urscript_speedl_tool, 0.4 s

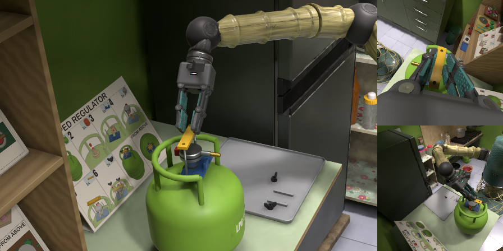R -57 783 1266, -21 68 -71, -96 0 28, 23. Camera 1167, -4 53 85, 100 7 0

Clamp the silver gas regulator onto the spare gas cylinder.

speedl(in_tool([-0.004, -0.004, 0.007, 0.00, 0.00, 0.00]), a=5)
rq_move(254)
